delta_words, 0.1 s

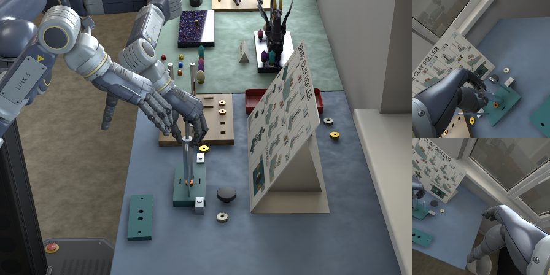R -155 713 1100, 0 100 0, 100 0 -1, 96, tips 15 -12 123, 21 106 124, 4 106 125, -13 107 122, -28 104 102. L -73 942 1375, 1 100 2, -96 0 27, 17, tips 15 -31 124, 23 -62 125, 6 -62 125, -10 -43 56, -22 -42 51. Base. Camera 1100, -2 56 83, 100 3 0

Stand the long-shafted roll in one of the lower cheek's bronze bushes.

R right 0 L down 3 away 1 close 15t501473489i498513495m499515493r500500500l500500500 B500500500
